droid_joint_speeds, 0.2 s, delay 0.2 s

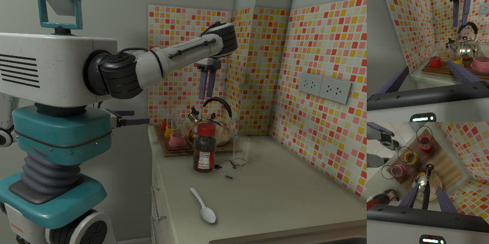R joints 112 32 -107 64 -68 92 -53, 573 -240 215, 0 6 -100, 99 -11 0, 57. L joints -6 26 -49 131 133 42 55, 436 26 99, 92 -36 -12, -36 -93 -1, 128. Torso joints 386. Base. Camera -403 -654 437, 84 45 -32, 48 -87 5

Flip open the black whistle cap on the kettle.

[-0.23, -0.77, -0.21, -0.49, -0.20, 0.17, 0.20, 0.56, 0.00, 0.00, 0.00, 0.00, 0.00, 0.00, 0.00, 0.00, 0.000, 0.000, 0.000, 0.00]
